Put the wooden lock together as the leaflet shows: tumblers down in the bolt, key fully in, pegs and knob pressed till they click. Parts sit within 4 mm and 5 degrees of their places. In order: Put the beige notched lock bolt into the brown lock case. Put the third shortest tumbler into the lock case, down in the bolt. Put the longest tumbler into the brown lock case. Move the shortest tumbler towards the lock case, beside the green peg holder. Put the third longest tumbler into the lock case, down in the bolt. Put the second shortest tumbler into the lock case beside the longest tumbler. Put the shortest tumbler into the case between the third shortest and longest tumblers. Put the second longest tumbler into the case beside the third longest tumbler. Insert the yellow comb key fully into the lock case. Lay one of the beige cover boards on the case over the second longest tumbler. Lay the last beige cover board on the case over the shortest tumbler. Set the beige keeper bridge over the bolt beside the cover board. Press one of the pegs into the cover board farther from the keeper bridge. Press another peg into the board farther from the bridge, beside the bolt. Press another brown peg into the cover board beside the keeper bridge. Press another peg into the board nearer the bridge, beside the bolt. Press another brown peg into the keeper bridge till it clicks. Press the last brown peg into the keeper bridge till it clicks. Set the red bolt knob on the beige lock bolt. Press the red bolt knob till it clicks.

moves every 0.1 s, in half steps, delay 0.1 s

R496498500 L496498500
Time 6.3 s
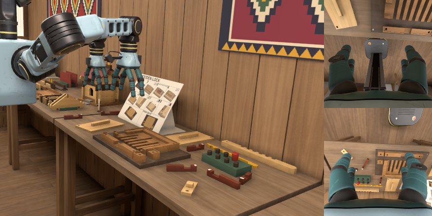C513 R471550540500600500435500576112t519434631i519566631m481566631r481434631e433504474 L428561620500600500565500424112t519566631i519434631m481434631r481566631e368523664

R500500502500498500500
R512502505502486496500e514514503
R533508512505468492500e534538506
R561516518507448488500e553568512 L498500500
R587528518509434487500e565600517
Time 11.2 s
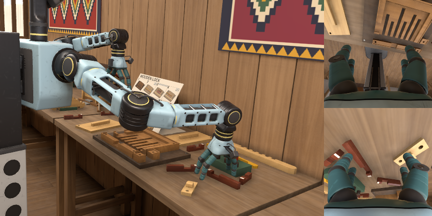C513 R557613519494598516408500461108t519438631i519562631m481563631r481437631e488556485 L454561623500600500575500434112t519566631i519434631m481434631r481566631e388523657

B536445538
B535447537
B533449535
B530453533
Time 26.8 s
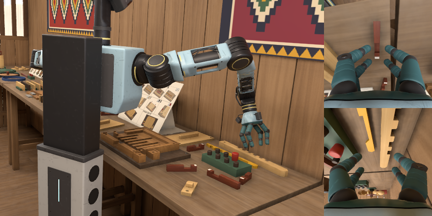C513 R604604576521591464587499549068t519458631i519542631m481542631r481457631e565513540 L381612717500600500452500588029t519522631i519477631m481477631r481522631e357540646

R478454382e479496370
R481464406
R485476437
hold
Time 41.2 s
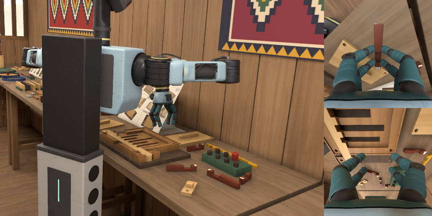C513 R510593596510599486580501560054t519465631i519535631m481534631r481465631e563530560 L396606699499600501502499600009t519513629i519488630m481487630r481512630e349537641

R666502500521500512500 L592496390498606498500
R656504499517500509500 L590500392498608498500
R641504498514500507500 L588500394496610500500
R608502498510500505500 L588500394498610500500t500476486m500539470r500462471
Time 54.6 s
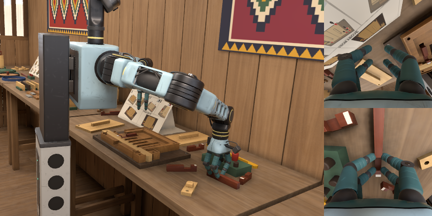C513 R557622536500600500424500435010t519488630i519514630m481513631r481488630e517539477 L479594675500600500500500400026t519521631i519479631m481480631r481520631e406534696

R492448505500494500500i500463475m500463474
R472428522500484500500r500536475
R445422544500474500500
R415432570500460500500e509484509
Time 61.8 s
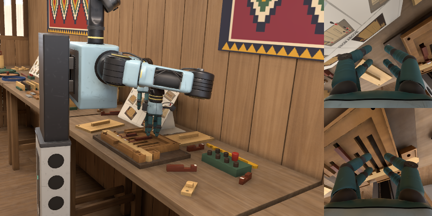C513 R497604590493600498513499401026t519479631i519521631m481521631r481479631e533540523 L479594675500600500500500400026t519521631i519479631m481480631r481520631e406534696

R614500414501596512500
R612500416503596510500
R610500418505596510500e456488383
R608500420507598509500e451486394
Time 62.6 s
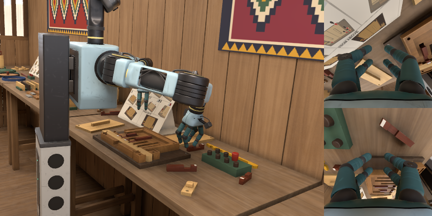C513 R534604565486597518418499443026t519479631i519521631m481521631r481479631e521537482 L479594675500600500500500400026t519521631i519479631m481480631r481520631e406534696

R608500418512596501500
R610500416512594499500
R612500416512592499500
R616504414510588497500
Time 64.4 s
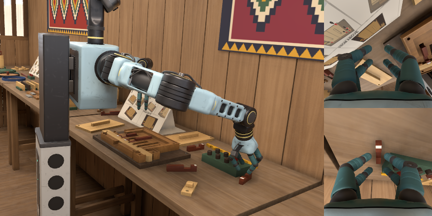C513 R582612530522593530420500560026t519479631i519521631m481521631r481479631e511538470 L479594675500600500500500400026t519521631i519479631m481480631r481520631e406534696

hold
hold
hold
R498514502i500501500r500499500
R498530504
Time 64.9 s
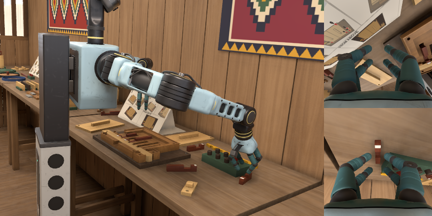C513 R582612531522593530420500560026t519479631i519521631m481521631r481479631e511538470 L479594675500600500500500400026t519521631i519479631m481480631r481520631e406534696

R498542504500502500500
R498544504e513506513
R498538502
R498530500
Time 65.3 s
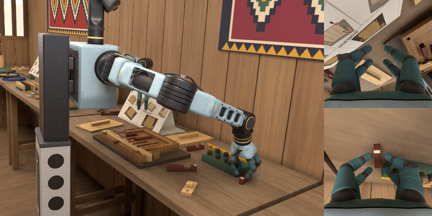C513 R582617531522593530420500560027t519479631i519522632m481521631r481478631e512539472 L479594675500600500500500400026t519521631i519479631m481480631r481520631e406534696

R498518500
hold
hold
hold
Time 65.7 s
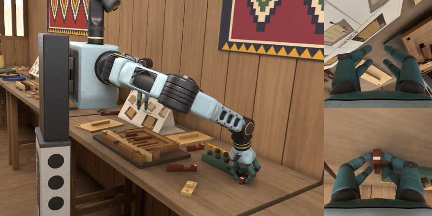C513 R582621531522593530420500560027t519479631i519522632m481521631r481478631e513540473 L479594675500600500500500400026t519521631i519479631m481480631r481520631e406534696

R500500498t500505500i500494500m500495500r500505500
R502500498
Rt500505500i500494500m500495500
R500500498t500505500i500494500m500495500r500505500
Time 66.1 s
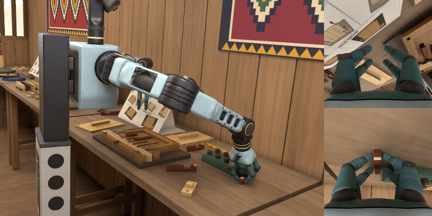C513 R582622531522593530420500560018t519483631i519517632m481517631r481482631e513540473 L479594675500600500500500400026t519521631i519479631m481480631r481520631e406534696

Rt500505500i500494500m500495500r500505500
Rt500506500i500496500m500495500
Rt500500499i500499499m500495500r500505500
Rm500499500r500505500
Rt500503499i500495499m500499500r500501500
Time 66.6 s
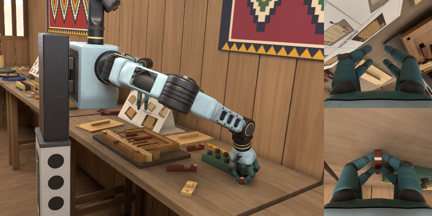C513 R582622531522593530420500560013t519486632i519515632m481513631r481487631e513540473 L479594675500600500500500400026t519521631i519479631m481480631r481520631e406534696

Rt500512496i500483493m500487494r500512494
Rt500509498i500488496m500491496r500507497
R498496500t500509497i500487495m500491496r500507496
R498476500t500509497i500485494r500503499
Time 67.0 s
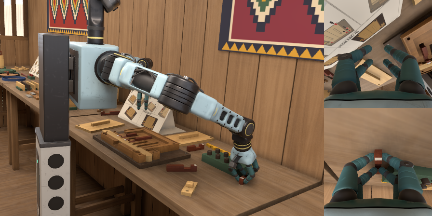C513 R582622531523593530420500560011t519487631i519514632m481508629r481492629e513540473 L479594675500600500500500400026t519521631i519479631m481480631r481520631e406534696

R496450502t500510496i500483493m500494498r500504498
R486416503t500511496i500482493r500506498
R469396508t500512495i500481492m500492497r500507497
R443400514t500513495i500480491m500491496r500509497
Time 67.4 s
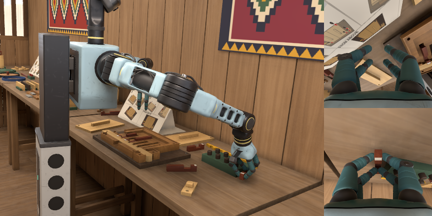C513 R582615531523593530420500561011t519487631i519514632m481508630r481492629e511538471 L479594675500600500500500400026t519521631i519479631m481480631r481520631e406534696

R418424520500498500500t500514494i500479490m500490495r500510496
R402468525i500477489m500488494r500511495
R398510527t500515493i500476488m500487493r500512494
R412558524t500516493i500475487m500486493r500513493
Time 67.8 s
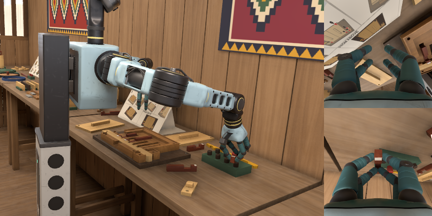C513 R571602534523593530420501560010t519487631i519514632m481508630r481492630e505534465 L479594675500600500500500400026t519521631i519479631m481480631r481520631e406534696

R432590519i500474486m500485492r500514492
R459594511t500517492i500473485m500484491r500515492
R477582506t500518491i500472484m500482490r500517491
R490556501t500519491i500471484
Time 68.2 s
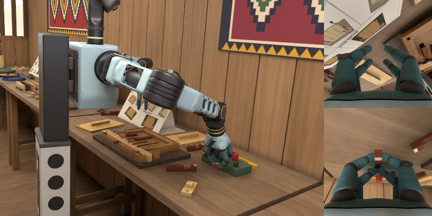C513 R559614537523593530420500560010t519488631i519514632m481508630r481492629e503536464 L479594675500600500500500400026t519521631i519479631m481480631r481520631e406534696

R494534500i500470483m500480489r500519490
R496516500t500520490i500469482m500479488r500520489
Rt500521490i500467481m500478487r500521488
Rt500521489i500467480m500477486r500522487
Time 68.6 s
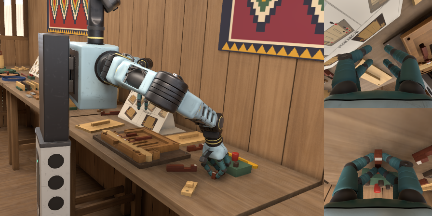C513 R558621537522593530420500560010t519488631i519514632m481508630r481492629e504537465 L479594675500600500500500400026t519521631i519479631m481480631r481520631e406534696

Rt500522488i500466478m500476485r500523486
Rt500523487i500465477m500475484r500524485
Ri500464476m500474483r500525484
R498502500t500512495i500480491m500486493r500513494 L507502490500498500500t500502500i500498500m500498500r500502500
Rt500499500i500499500m500499500r500499500 L524506476500496500500
R498504500t500498500i500502500m500502500r500498500 L552512452500492500500t500501500
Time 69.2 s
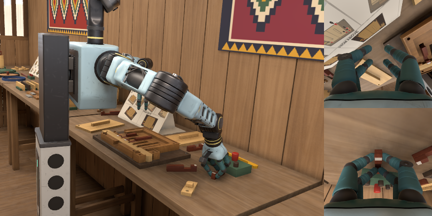C513 R558621538523593530420500560010t519488631i519514632m481508630r481492629e504538465 L479594675500600500500500400026t519521631i519479631m481479631r481521631e406534696

Rt500496500i500504500m500505500r500495500 L580520424500486500500
Rt500492500i500509499m500513501r500489501 L603526403500478500500
Rt500491500m500516501r500485502 L616530388500472498500
Rt500494500i500505499m500512501r500489501 L623530381500466498500e664524456
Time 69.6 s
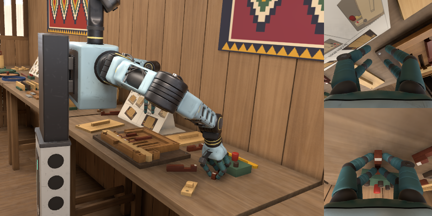C513 R558622538523593530420500560019t519483631i519518632m481511630r481488629e505538465 L490597665499600500507500400029t519523631i519477631m481478631r481522631e422536697

Rt500499500i500501500m500505501r500495501 L625530377500464498500e659524439
R498486498i500499500 L625530377500462498500e656520421
R498466500 L625532377500462496500e643526406
R492450503498506502500 L625532377500462496500e632524391
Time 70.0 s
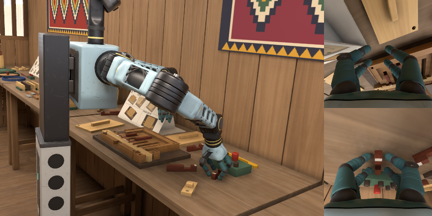C513 R558622538522593530420500560029t519478631i519523631m481522631r481478631e504538465 L511603646498600500526500404029t519523631i519477631m481478631r481522631e448540688

R477446510494516506500 L625532377500464496500
R456454521489534511500 L621530380500468496500
R434466531483556519500 L612528388500472496500
R417478542478574528500 L595524407500478496500
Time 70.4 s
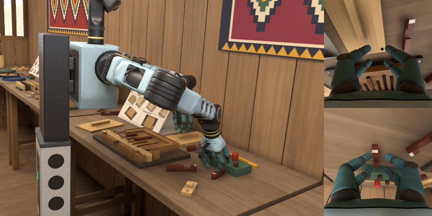C513 R555614539522594526425500566028t519478631i519522631m481522631r481478631e503536464 L532608626498600500545501411029t519523631i519477631m481478631r481522631e470544668

R408488546475586534500e564514553 L569518431
R408494546479584537500e564514559 L543510457500492494500
R415498542484574533500e554512554 L522504479
R427500533490556527500
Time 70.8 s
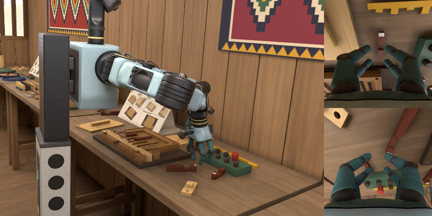C513 R542612545512599507460499592028t519478631i519522631m481522631r481478631e511538471 L546612613498600500554501416029t519523631i519477631m481478631r481522631e479546649

R446500524495538518500
R467500514497520510500
R481500507
R492500503
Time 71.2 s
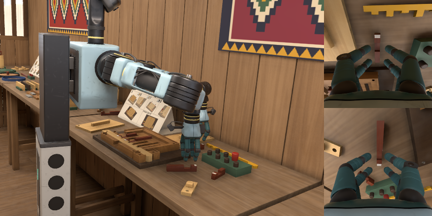C513 R532612549501600500485500599028t519478631i519522631m481522631r481478631e516539476 L547612612500600500555500416029t519523631i519477631m481478631r481522631e479546648

R496500502500502502500
hold
hold
hold
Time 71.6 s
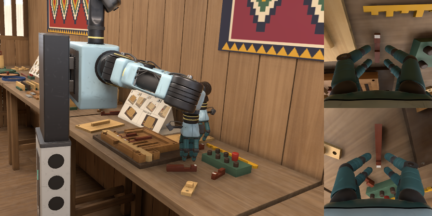C513 R531612549500600500487500599028t519478631i519522631m481522631r481478631e516540476 L547612612500600500555500416029t519523631i519477631m481478631r481522631e479546648

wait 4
R498512502t500499500i500501500m500501500r500499500
R500526502500498500500
R500538502
R500540502
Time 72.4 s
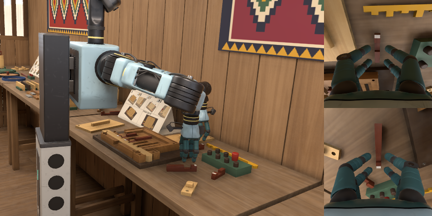C513 R531614549500600500487500599029t519478631i519522631m481522631r481478631e517540477 L547612612500600500555500416029t519523631i519477631m481478631r481522631e479546648

R498536502
R498528502
R496518500
hold
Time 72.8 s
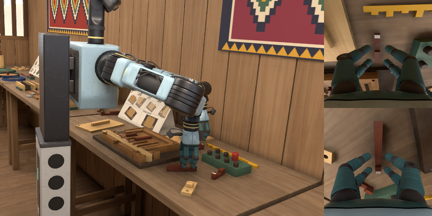C513 R532620550499600500486500599029t519477631i519523631m481523631r481478631e517542478 L547612612500600500555500416029t519523631i519477631m481478631r481522631e479546648

hold
hold
hold
R498500502t500512500i500488500m500488500r500512500
Rt500504499i500493498m500493498r500506498
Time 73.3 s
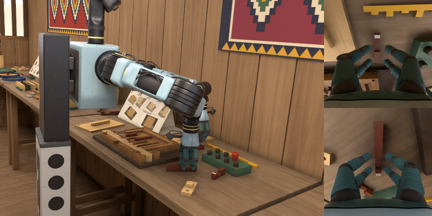C513 R531621550500600500486500599029t519478631i519523631m481523631r481478631e517543478 L547612612500600500555500416029t519523631i519477631m481478631r481522631e479546648

R496500504t500514495i500477491m500478491r500522492
R496500502t500505500i500494500m500494500r500505500
Rt500501500i500498500m500497500r500502500
Rt500513495i500481491m500480491r500520491
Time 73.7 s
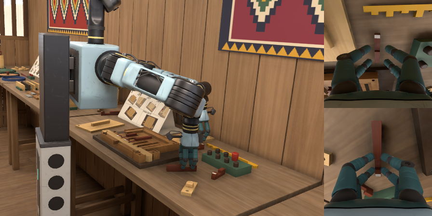C513 R531622550500600500486500599012t519485631i519514631m481514631r481486630e517543478 L547612612500600500555500416029t519523631i519477631m481478631r481522631e479546648

Rt499523486i500465476m500464476r500535477
Rt499527483i500460469m500460469r500540470
Ri500461470
R498494502
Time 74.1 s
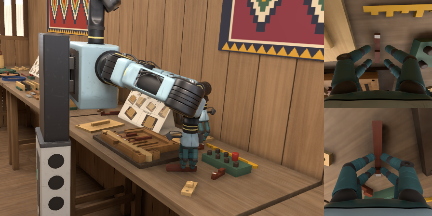C513 R531622550500600500486500599009t518487629i519512630m481513630r481487630e517543478 L547612612500600500555500416029t519523631i519477631m481478631r481522631e479546648

R498478502500494498500t500525485
R496458504500484498500
R487442509500460500500
R477434518498434500500
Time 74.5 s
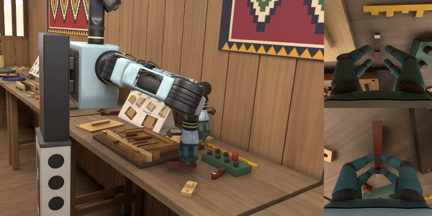C513 R531618550500600500481500598009t518487629i519512630m481513630r481487630e517542478 L547612612500600500555500416029t519523631i519477631m481478631r481522631e479546648

R466442528498412500500e515482513
R457452535498398500500
R453466539498392500500
R453476541498390500500
